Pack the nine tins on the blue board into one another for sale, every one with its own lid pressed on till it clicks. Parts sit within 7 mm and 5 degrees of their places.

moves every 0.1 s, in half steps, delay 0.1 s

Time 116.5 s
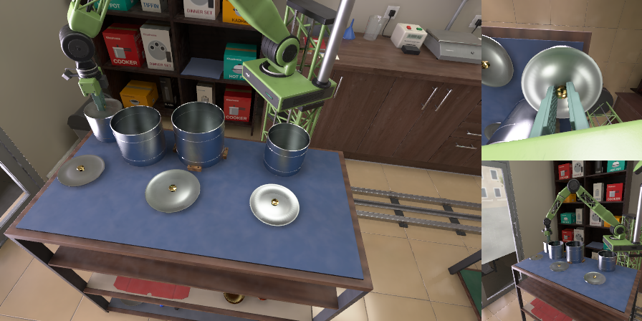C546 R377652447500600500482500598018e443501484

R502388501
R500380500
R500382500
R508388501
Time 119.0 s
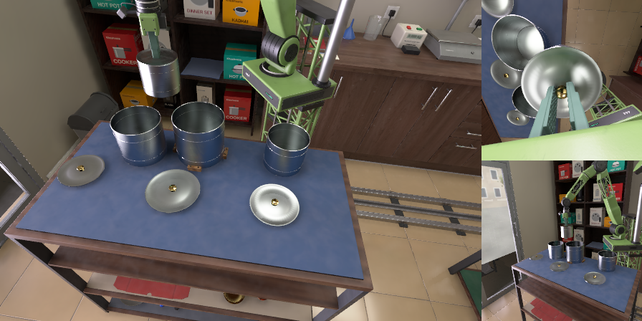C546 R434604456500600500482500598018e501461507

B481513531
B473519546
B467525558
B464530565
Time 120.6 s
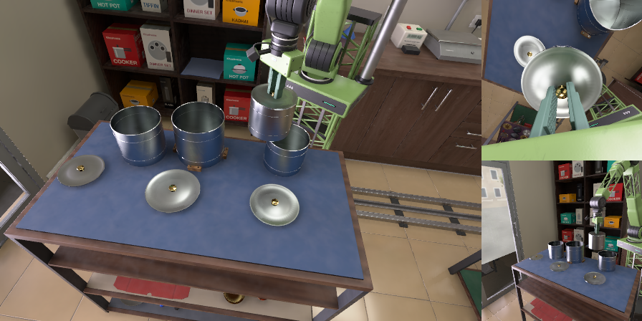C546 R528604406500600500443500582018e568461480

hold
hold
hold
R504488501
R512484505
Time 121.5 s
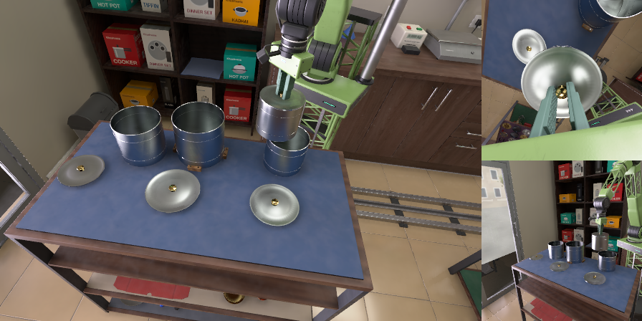C546 R536606408500600500443500582018e571460481

R548524519
R530512511
R514502505
hold
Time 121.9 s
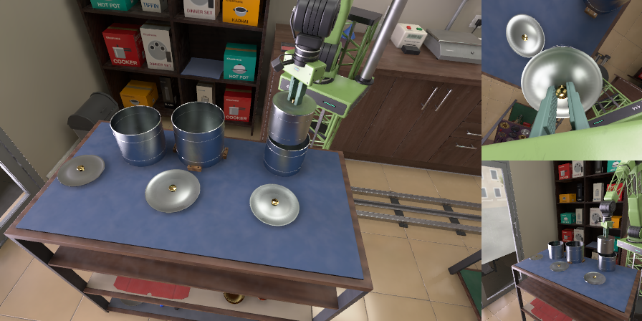C546 R545612412500600500443500582018e574460480

hold
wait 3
R499494501
R497494500
hold
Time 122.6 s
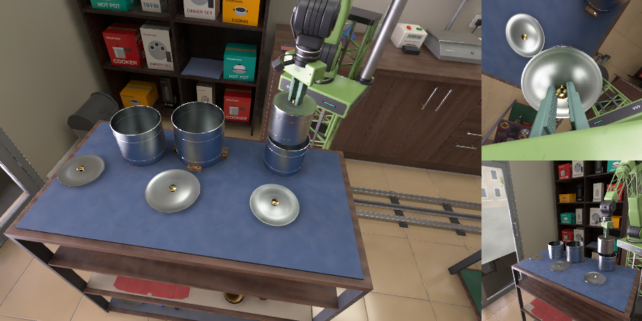C546 R545612412500600500443500582018e574460480

hold
hold
R508496509
R514500518
R518508522
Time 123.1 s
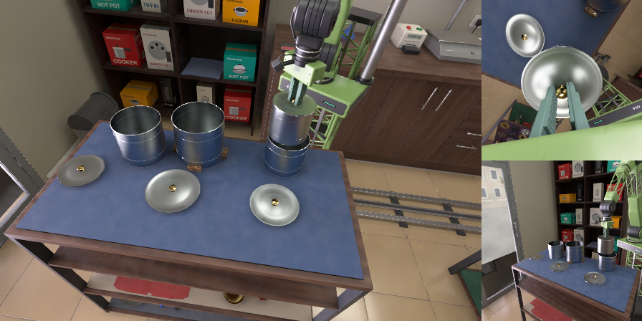C546 R545612412500600500443500582018e574460480

R517516518
R509524511
R503530505
R500538500
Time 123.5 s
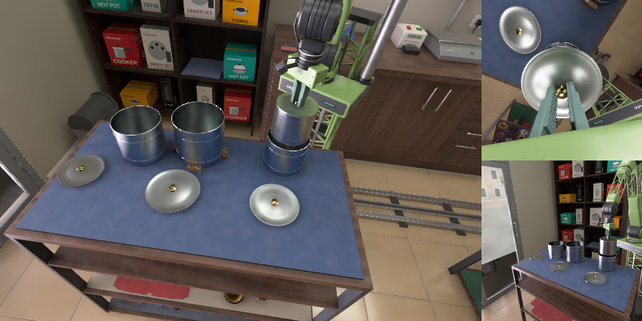C546 R549617416500600500443500582018e575460479

R500544500
R500554500
R501566501
R500574500
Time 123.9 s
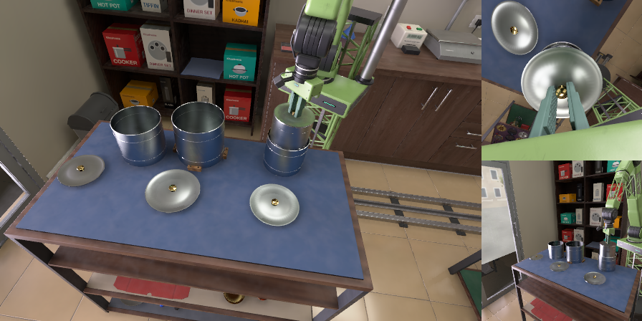C546 R548628416500600499443500582018e571464470

R500572500
R501562501
R501552501
R501536501
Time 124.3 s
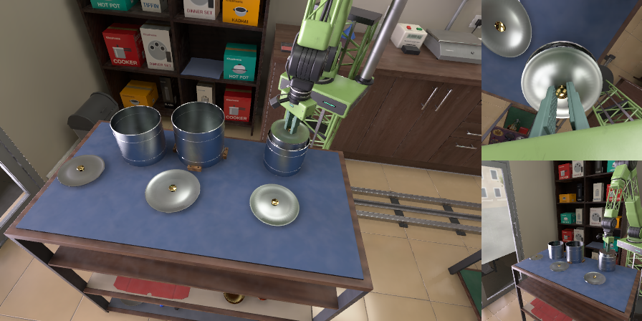C546 R548644416500600500443500582018e564473454

R500524503
R500514503
R500510500
R500504500
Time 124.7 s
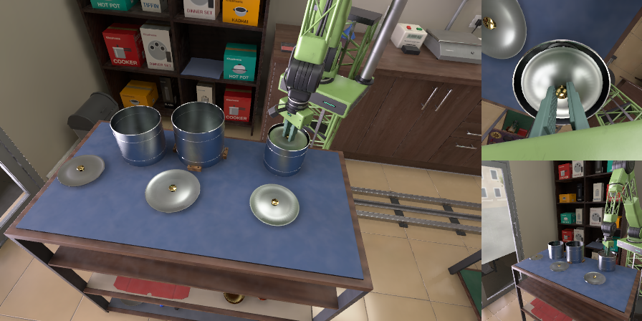C546 R548652416500600500443500582018e561478447

hold
hold
R500498500
R500500500500500500510
R500500500500500500506
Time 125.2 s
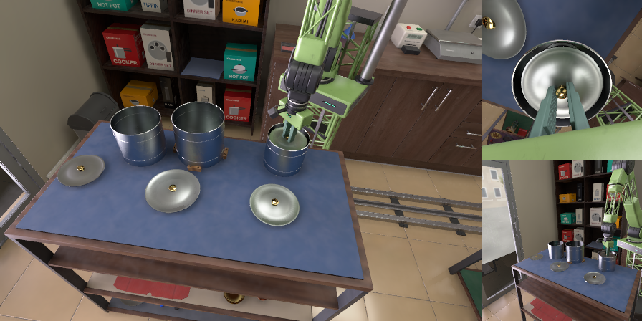C546 R548652416500600500443500582018e561478447

R500500500
hold
R500500500
R500490500
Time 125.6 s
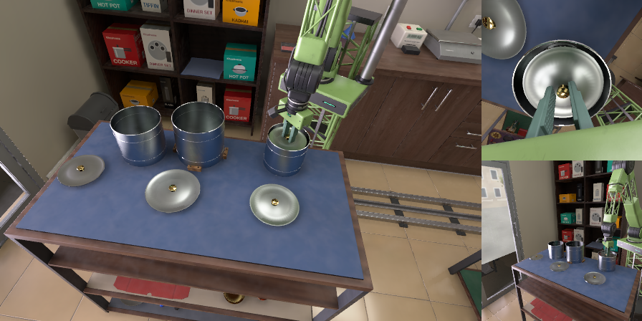C546 R549652416500600500443500582024e561478447

R497476500
R489456501
R473446500500500500492
R446452500500502500500
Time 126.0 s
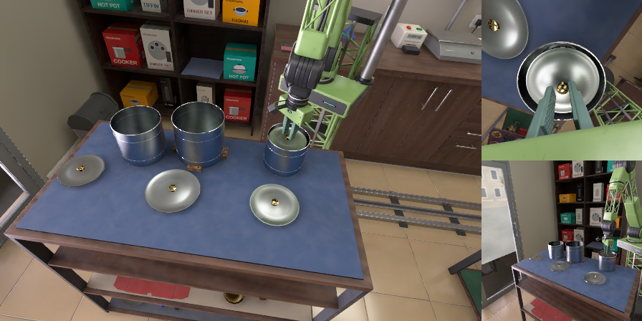C546 R547647416500600500443500582024e563475452

R419466497
R401476497500502500500
R395478497500502500500
R394478499500504500500
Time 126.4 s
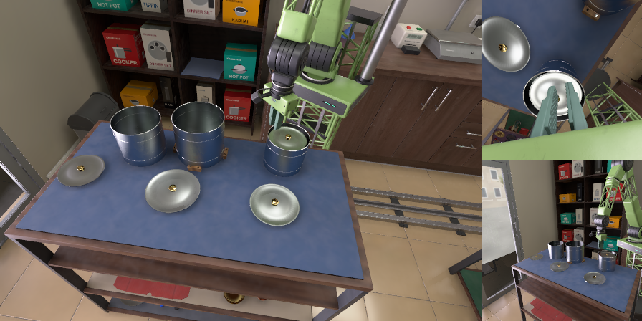C546 R532639416500600500444500583016e556472461

R394480499
R394484499
R394488499501502501500
R394492499500504503500
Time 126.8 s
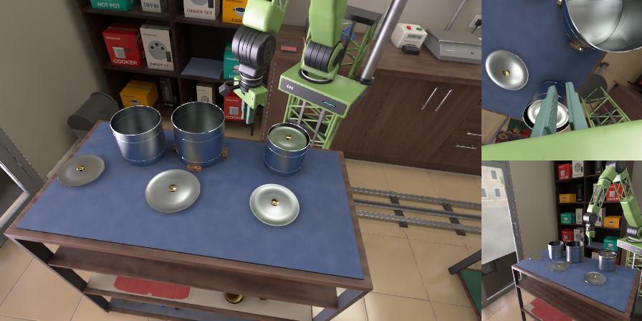C546 R508634415501600500445501584016e545473465

R394496499
R394498499500504500500
R392500497
R392500497
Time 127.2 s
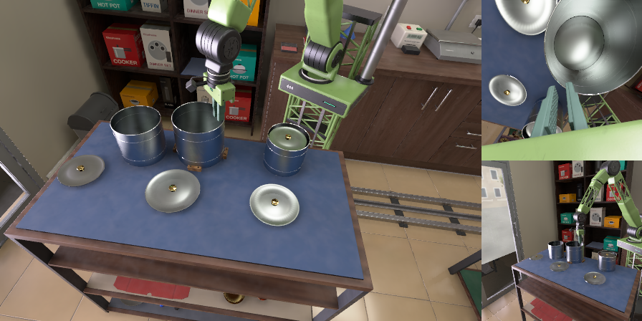C546 R485633415501600500448500585016e533477466

R392500497500502503500
R392502497500504503500
R394502499
R392502500499502501500
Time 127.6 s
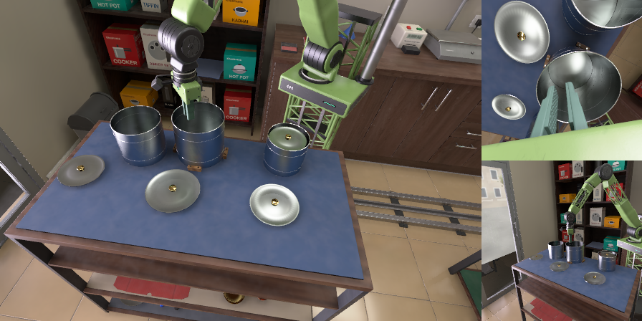C546 R462633414500600500449500586016e520484466

R394504499500504500500
R405508498
R419510497499502501500
R445510499
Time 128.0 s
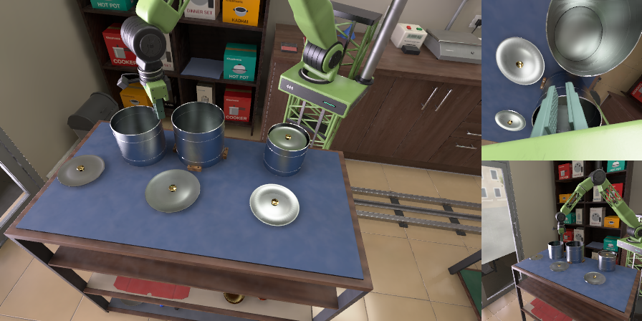C546 R439634414501600500451500587016e506493466

R465508501
R484504499
hold
hold
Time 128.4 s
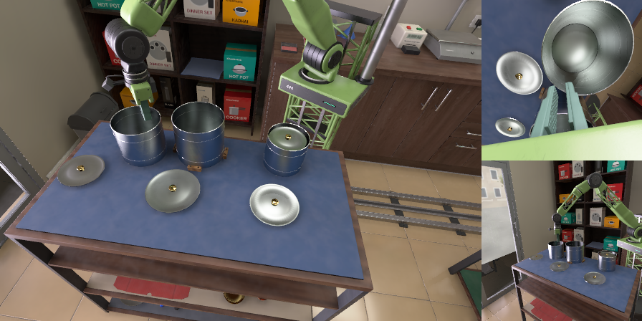C546 R430636414500600500451501587016e501497466

hold
R497504489
R492506476
R484512461
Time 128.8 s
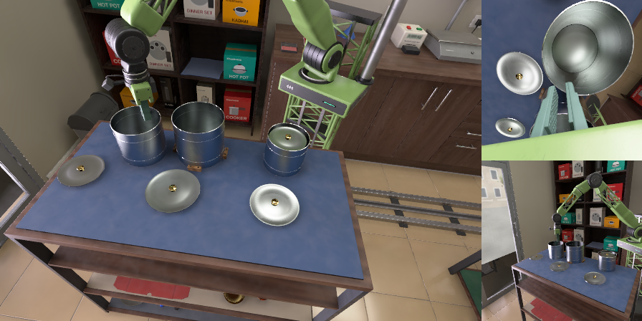C546 R430636413500600499451500587016e501497465

R481518456
R485532465
R493546483
R498552496
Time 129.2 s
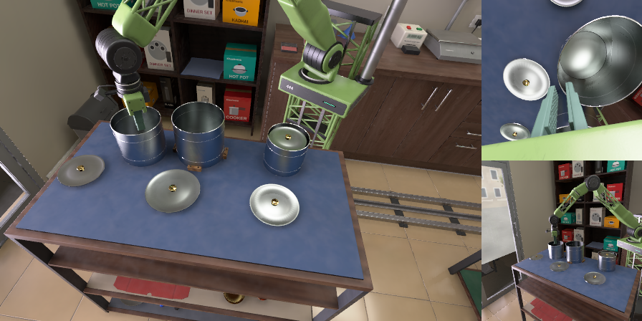C546 R427640405500600500451500587016e498503459

R501554499
R501544499
R500530500
R500514500
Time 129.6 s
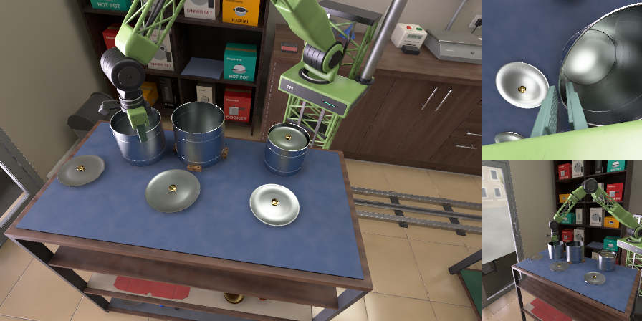C546 R427651404500600500451500587016e494509456

hold
hold
R501500501500500500484
hold
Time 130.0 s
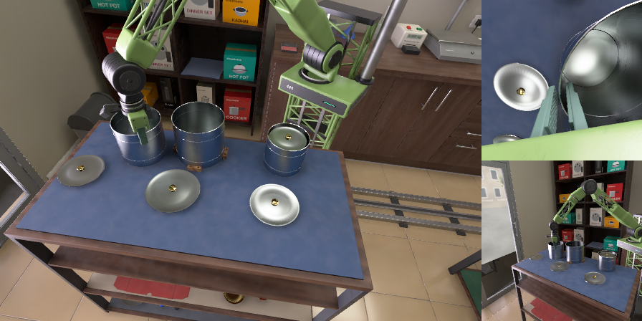C546 R426653404500600500451500587016e493510456

hold
hold
hold
hold
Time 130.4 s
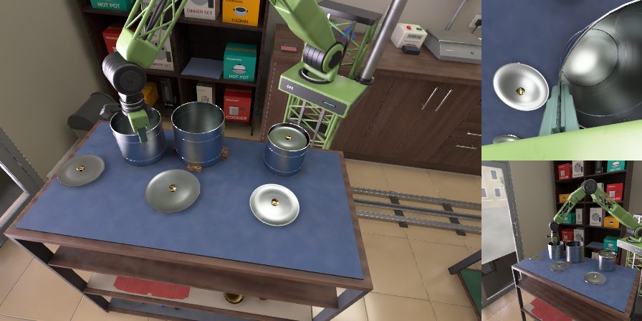C546 R427653405500600500452500587003e493510456

R499500499500500500500
hold
hold
hold
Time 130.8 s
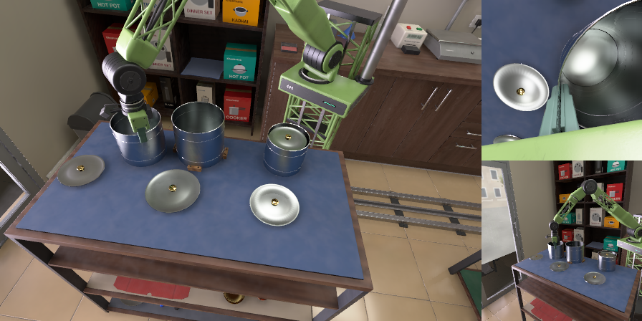C546 R427653405500600500452500588002e493510455

R500488500
R500474500
R500446503
R501420501
R504400501
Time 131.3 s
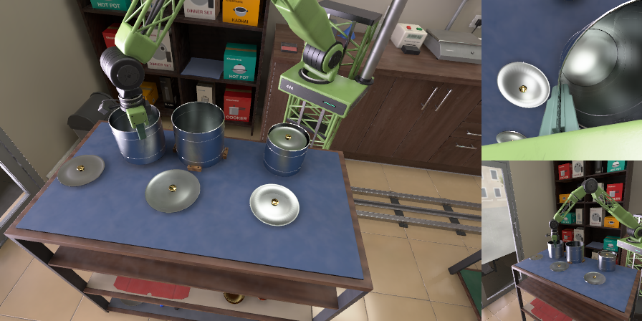C546 R427647405501600499452501588002e495507457

R504394501
R507392501
R510392501
R517396502
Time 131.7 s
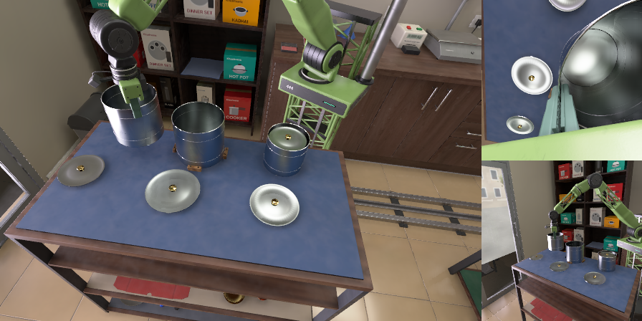C546 R428625405500600499452501588002e503496463

R527406503
R553430504
R578456506
R597478506
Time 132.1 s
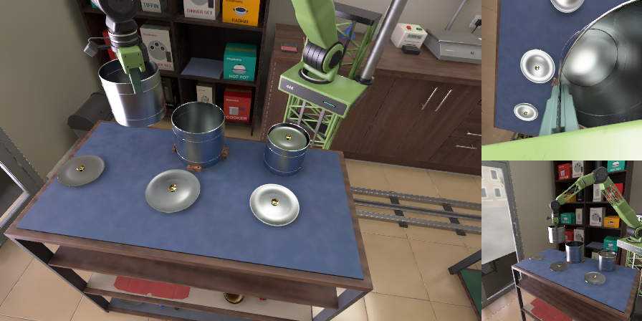C546 R435606405500600499452501588002e514486469

R604490507
R608496508
R605496508
R595496508
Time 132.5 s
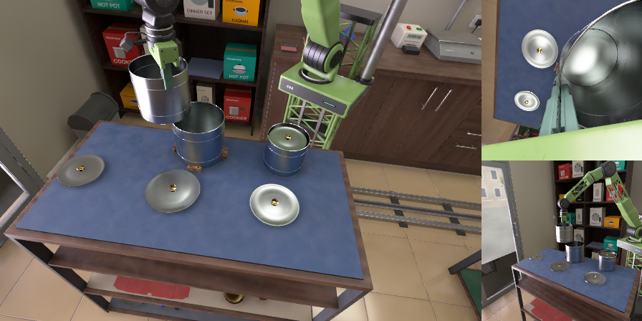C546 R457603407500600499452501588002e529476472

R583496507
R558496504503500500500
R536496502
R513498501
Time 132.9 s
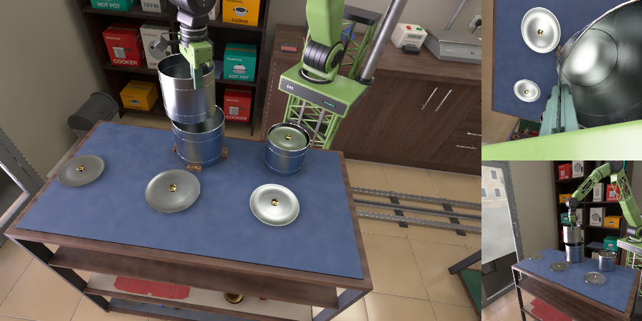C546 R474603408500600499452501588002e539471475

hold
R500498500
hold
R500498503503500503500
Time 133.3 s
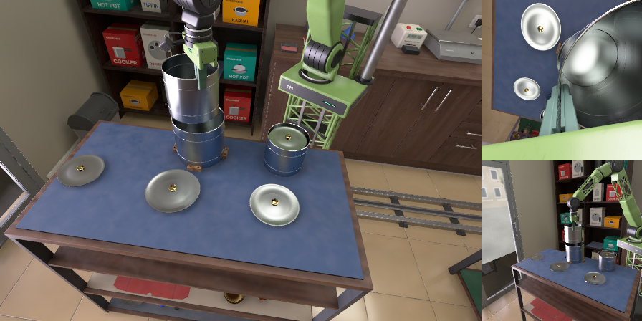C546 R477603408501600499452501588002e540470475

R499498501
R504500498
R513506498
R517514499
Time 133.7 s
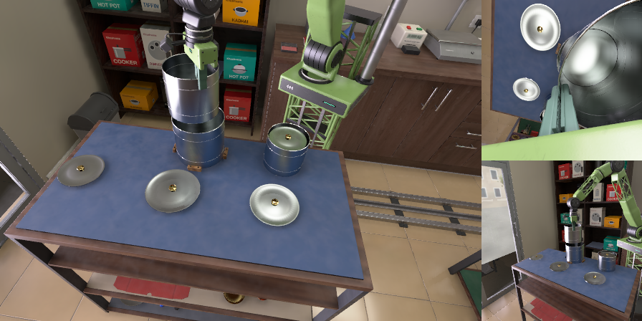C546 R477603408500600500452500588002e541470475

R514522499
R506530500
R501534499
R501540501
